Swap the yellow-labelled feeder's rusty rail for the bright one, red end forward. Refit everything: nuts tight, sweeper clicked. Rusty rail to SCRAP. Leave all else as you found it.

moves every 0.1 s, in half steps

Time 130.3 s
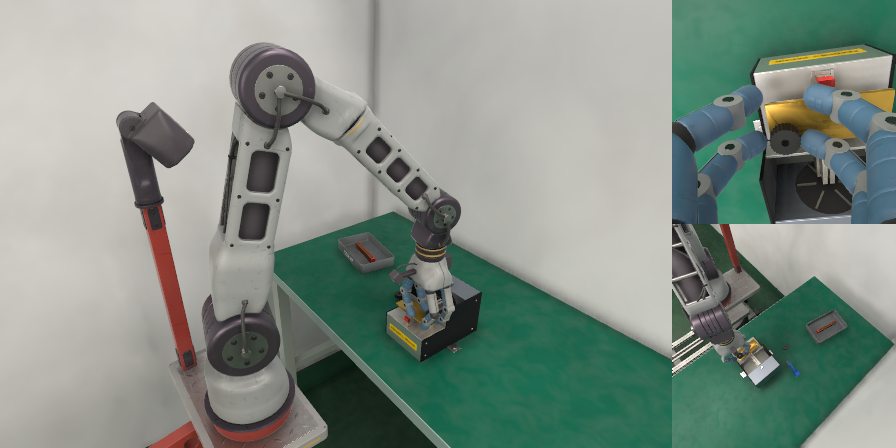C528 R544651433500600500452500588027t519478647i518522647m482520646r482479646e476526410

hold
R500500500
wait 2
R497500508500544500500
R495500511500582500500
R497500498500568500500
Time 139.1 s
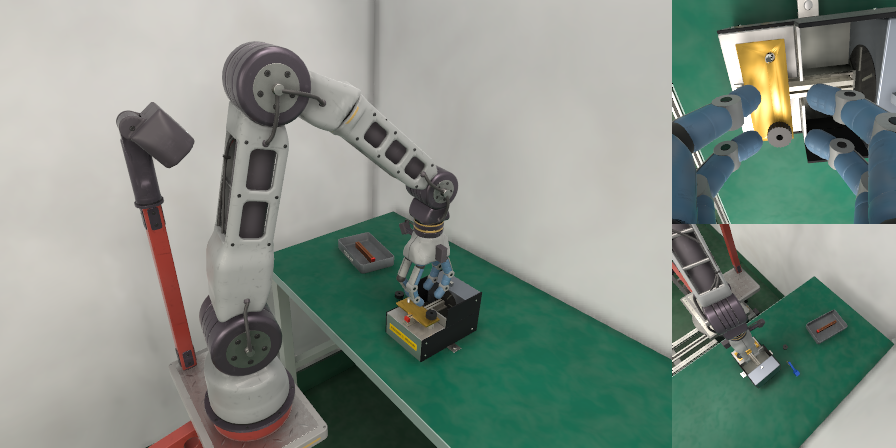C528 R544642445501600500585500553031t519477647i518524647m482523647r482476647e473525412

R477486578500432500500
R477498578500430500500
R476502575502430501500
R478510572502430501500
R478518569500430500500
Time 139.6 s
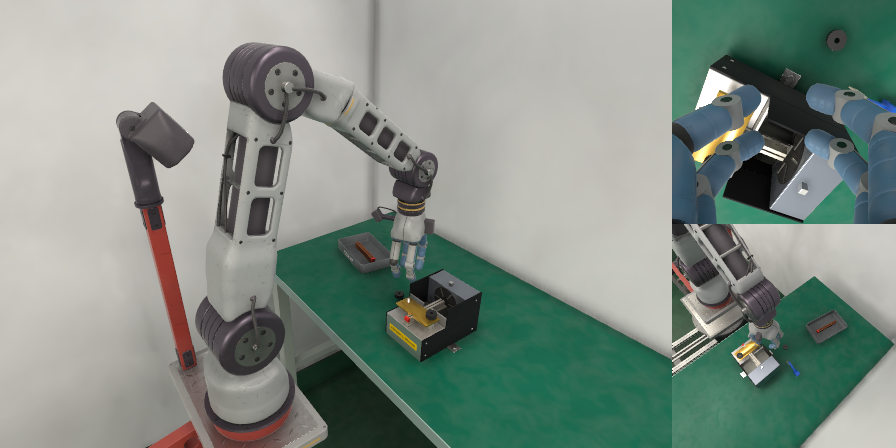C528 R538641465500600500539500592030t519477647i518523647m482523647r482477647e474526418

R479530567500430500500
R482542562502432501500
R485558550502436501500
R488568537500442500500
R493564522501456498500
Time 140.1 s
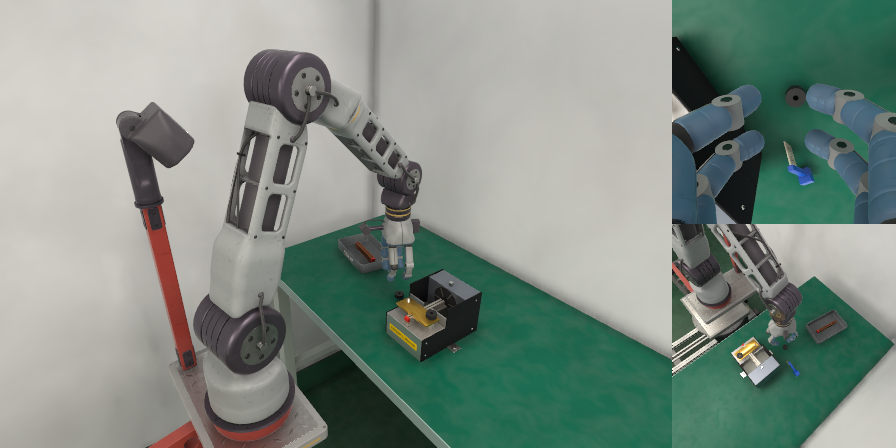C528 R534652478500600500486500599030t519477647i518523647m482523647r482477647e481530429

R496552510503470499500
R499530502502484501500
hold
R500500500
hold
R500504500
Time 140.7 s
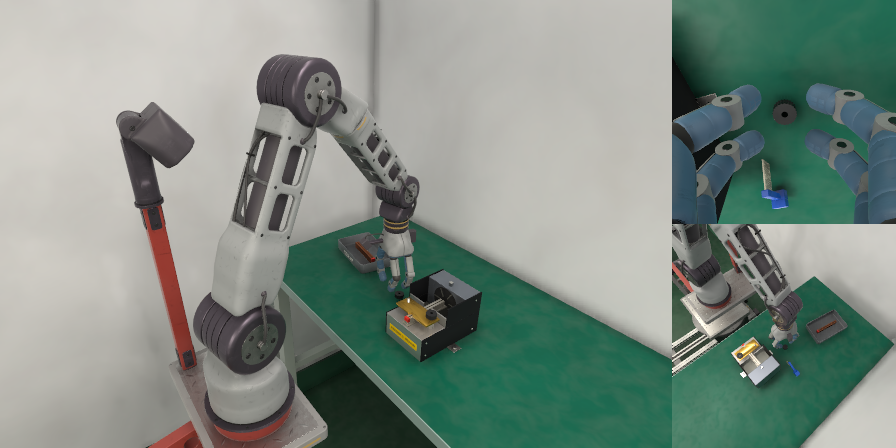C528 R533661481500600500467500594030t519477647i518523647m482523647r482477647e484532433

R500520500
R500538500
R500546500499500497500
R502542501
R500532500
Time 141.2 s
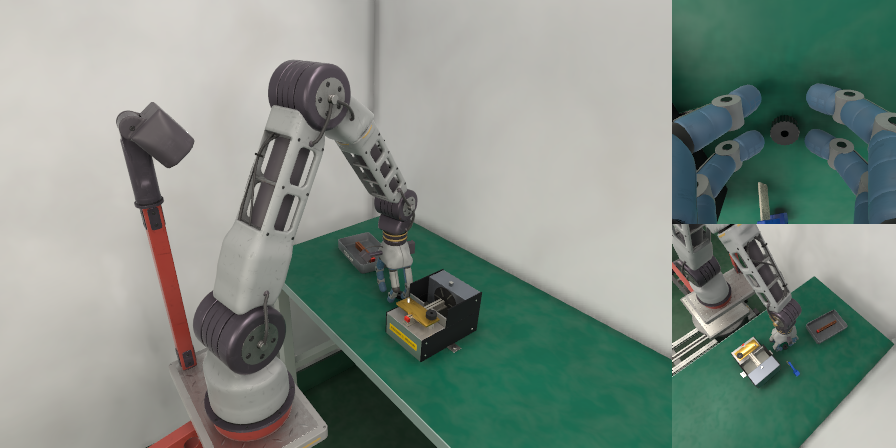C528 R534670481501600500467500594030t519477647i518523647m482523647r482477647e488535437

R500522500
R500512500
hold
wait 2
Rt500503500i500496500m500491500r500509500
hold
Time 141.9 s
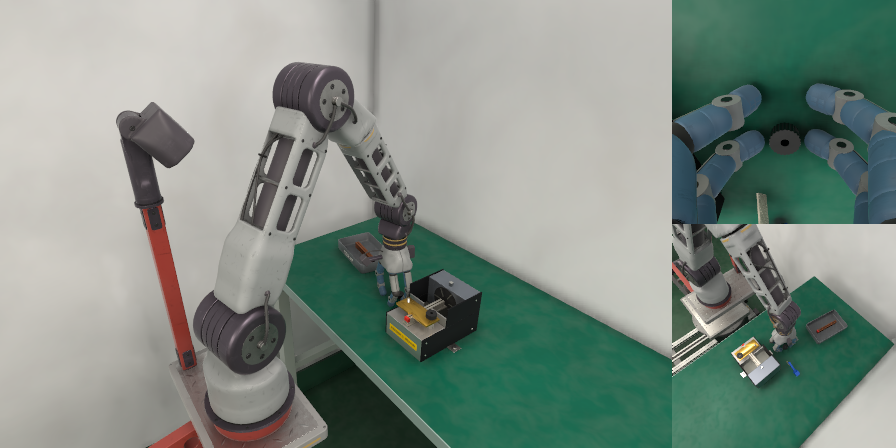C528 R534672481501600500467500594029t519478647i518523647m482522647r482478647e489536438

hold
Rm500495500r500505500
Rm500492499r500508499
Rm500489497r500511497
Rm500487496r500514496
Rm500485494r500516494
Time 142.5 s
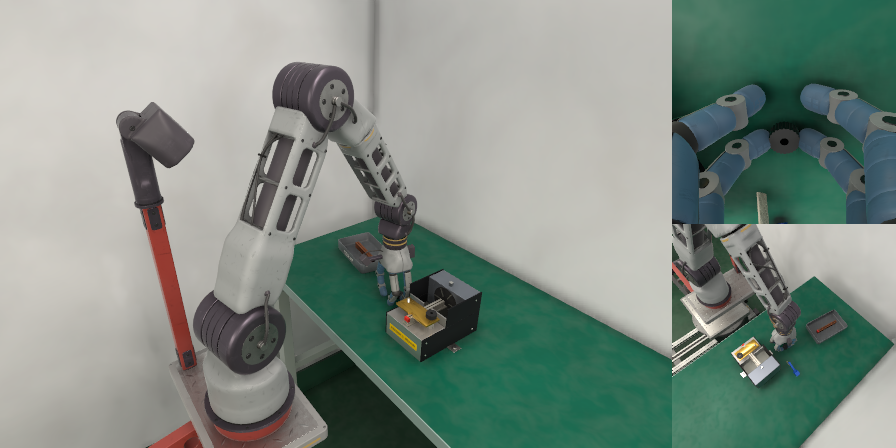C528 R534672481501600500467500595024t519480647i518519647m482517648r482483648e489536438

Rm500483493r500518493
hold
hold
R498484499500498500500
R498464499500492500500
R499442497500476500500
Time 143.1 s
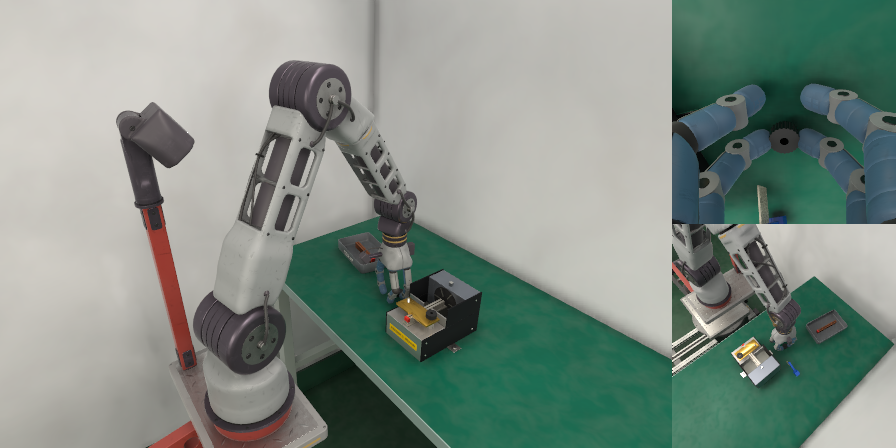C528 R533669481502600500465500594024t519480647i518519647m482517647r482483648e487535436

R502430494499460502500
R502422485499446502500
R504422479500438500500
R504430467500434500500
R507438459498434499500
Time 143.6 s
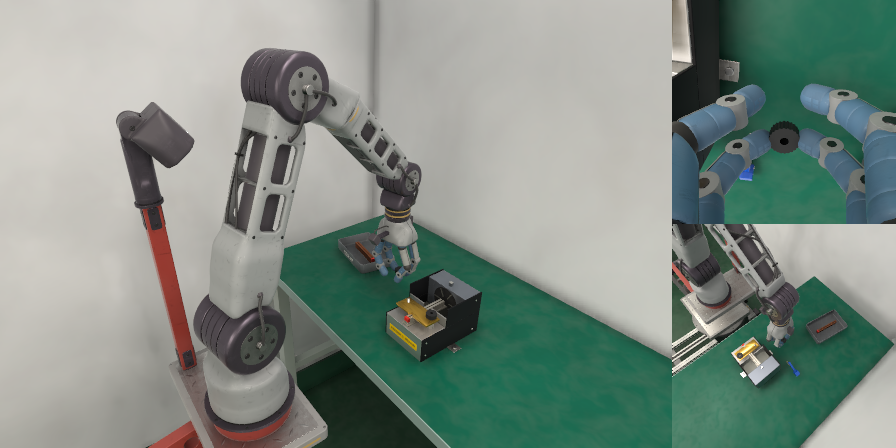C528 R534650476501600501426500568024t519480647i518519647m482517647r482483648e478529425

R509452449498434499500
R509462442498432499500
R510476433497432501500
R510484428497432501500
R512496425500436500500
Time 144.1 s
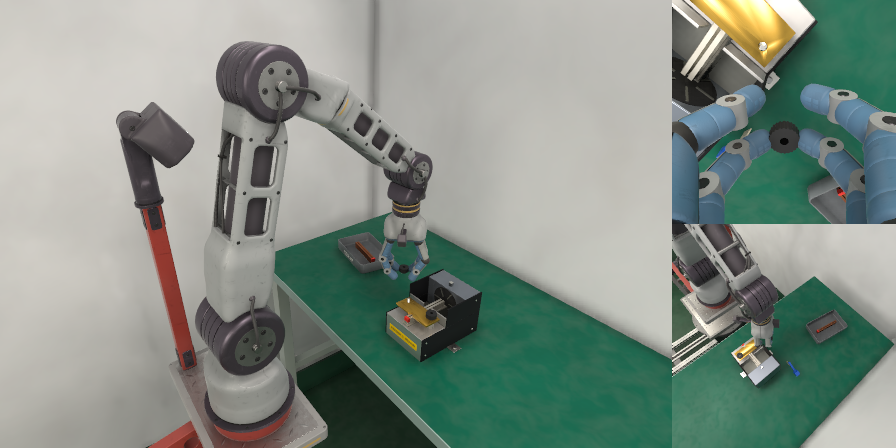C528 R536641460501600500401501514024t519480647i518519647m482517647r482483648e471525415

R512504425500440500500
R510516435498450499500
R508524450498460499500
R505530473498476499500
R503528488498488499500
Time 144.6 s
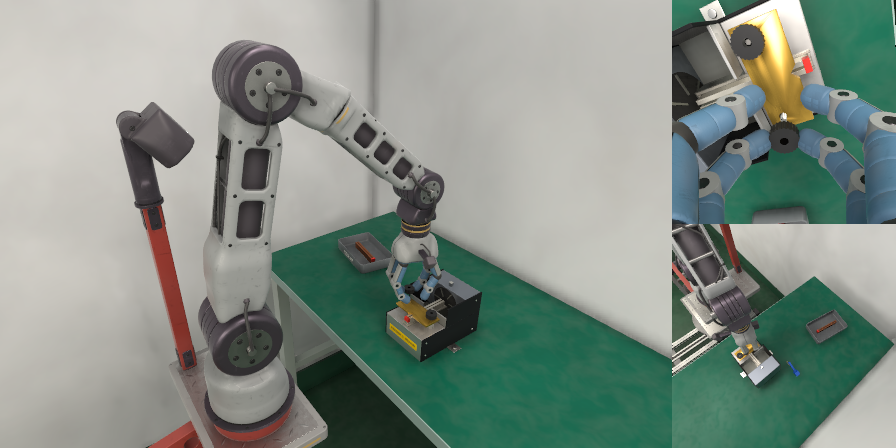C528 R539645446501600501403501475024t519480647i518519647m482517647r482483648e471525411

R499516497
R500506500
hold
hold
R499502502
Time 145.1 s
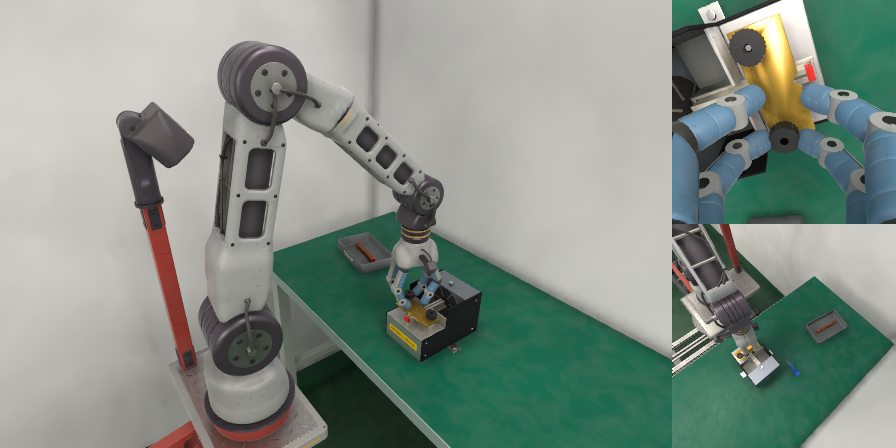C528 R539647446501600500404501473024t519480647i518519647m482517647r482483648e472525412

R500504504502498501500
R500506504
R501506503
R500506500501500498500
R500506500
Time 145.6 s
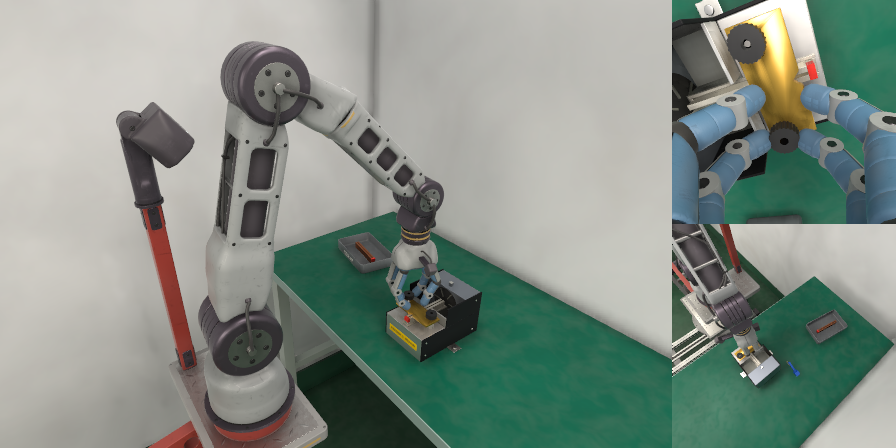C528 R539649446501600501404501472024t519480647i518519647m482517647r482483648e473525412

R500506500
R500506500
R500504500
hold
Rm500497499r500503498
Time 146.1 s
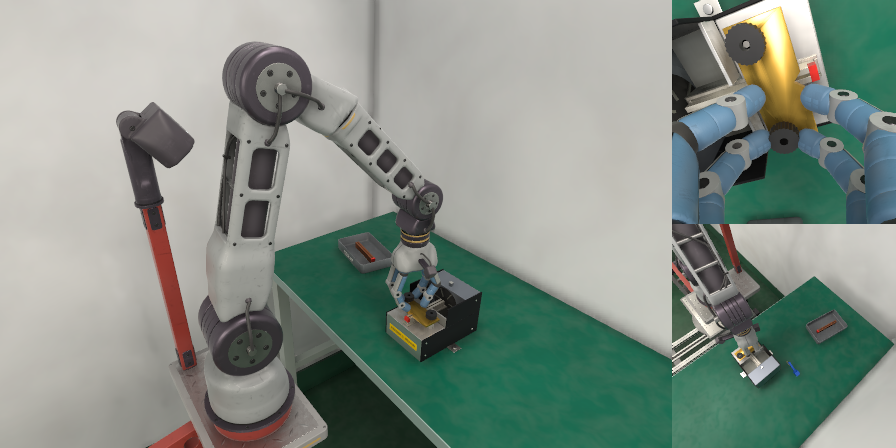C528 R539650447501600501404501472024t519480647i518519647m482516647r482483648e474526413

Rm500496498r500505497
R498500499500508500500m500494497r500507496
R494500498502548501500m500492496r500510495
R487500499501592503500m500489496r500513495
R483500501501618503500m500488496r500516495
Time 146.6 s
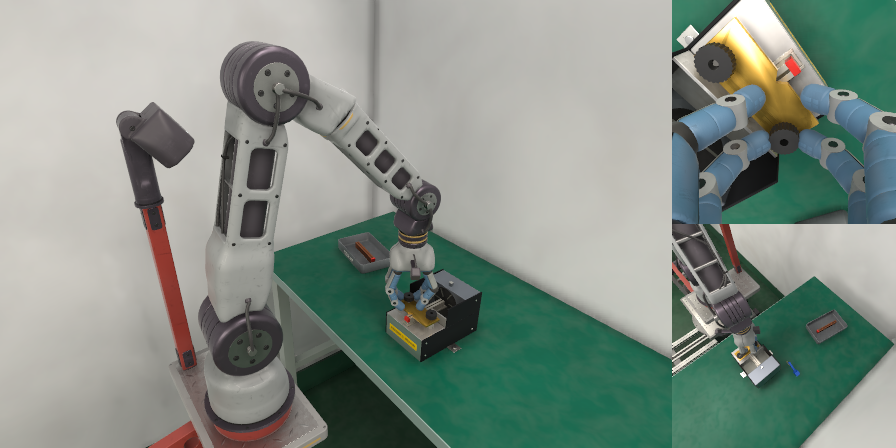C528 R537650446501600501401501515024t519480647i518519647m482517647r482483646e473525412

R482498505501614503500
R488498504502574501500
R494500501500530500500
Rm500497500r500505499
Rm500495499r500508498
Rm500495499r500507498
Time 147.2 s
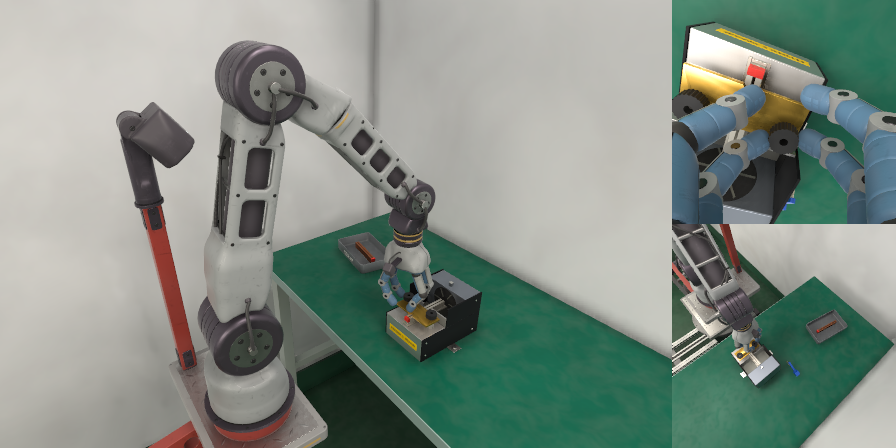C528 R535650447501600501417500556024t519480647i518519647m482517647r482481648e471525412

Rm500498499r500503499
Rm500500499r500500499
Rt500499500i500501500
Rt500498500i500502500m500501500r500500499
Rm500501500r500499500
Rt500498500i500502500m500502500
Rt500499500i500501500r500499500
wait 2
R500500500500498500500m500501500
R504498498499490502500t500501500m500502500r500499500
R508498495499482502500
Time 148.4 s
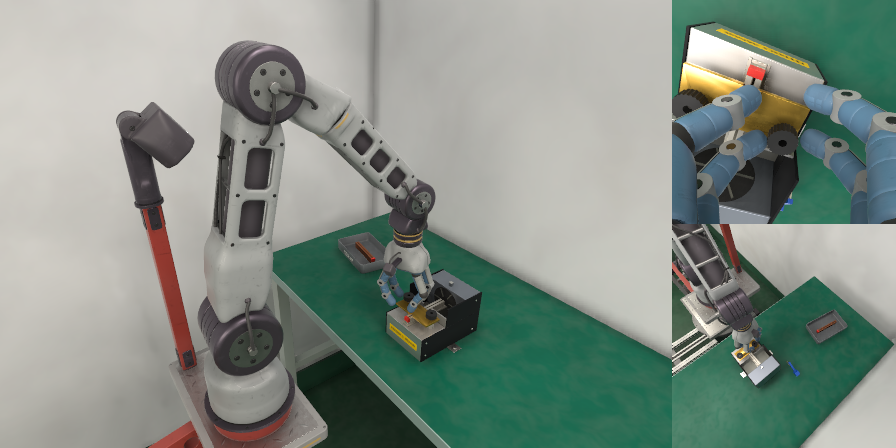C528 R535650447501600501415500553028t519478647i518522647m482520647r482479647e472525412

R517498492499484502500
R523500491
R529500502
R525500516m500494499
R490502531m500490498
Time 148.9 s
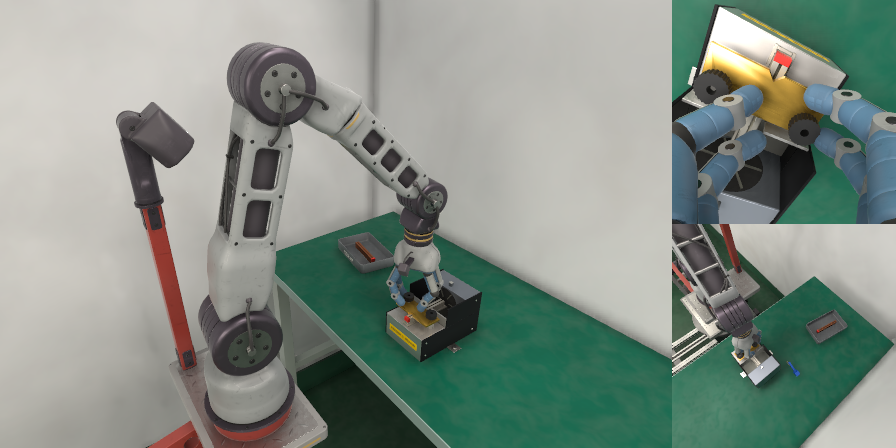C528 R540650447499600501412499547027t519478647i518522647m482529648r482478647e476526414

R450500534m500489497
R450498511m500495499
R474500481m500500499r500500499
R479502466m500502501r500503499
R476502466r500508498
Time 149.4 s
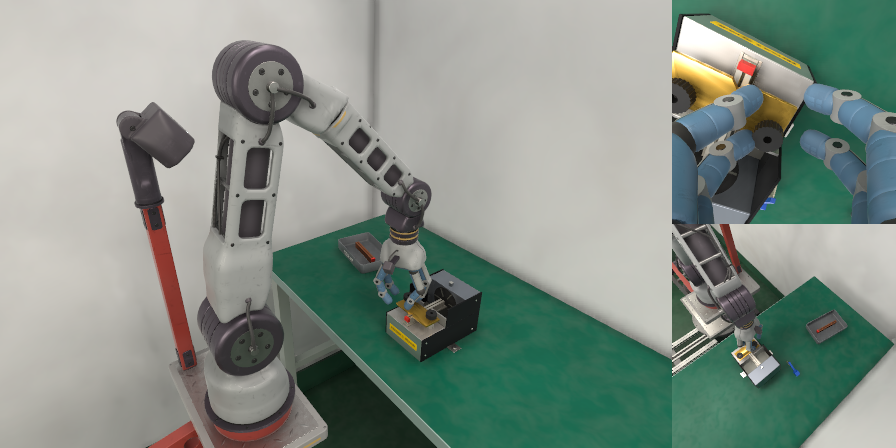C528 R533650448500600501412500547027t519478647i518522647m482520646r482470648e470525412

R512502463r500512498
R551502464r500513497
R550502489r500506499
R525498521r500499500
R522498536m500494498
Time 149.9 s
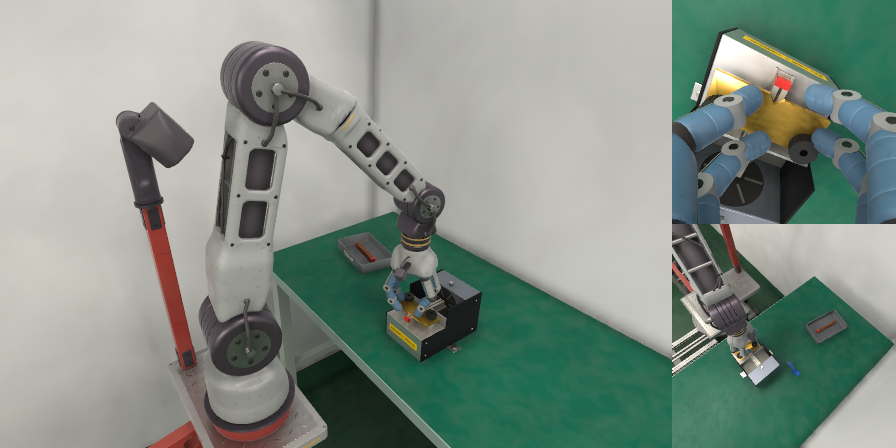C528 R538650444499600501412499547027t519479647i518522647m482530649r482481646e474525412

R524500534m500489498
R487500535m500487497
R450500534m500487497
R450498511m500495499
R474502481m500501500
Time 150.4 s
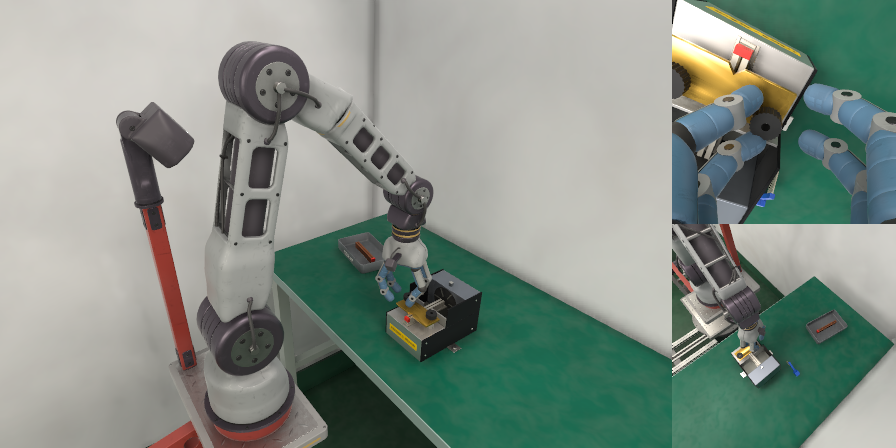C528 R534650451500600500412500547027t519479647i518522647m482518646r482476647e472525414

R479502466m500503501
R478502464m500503501r500508499
R511502464r500511498
R550502466r500512498
R550502489m500501500r500505499
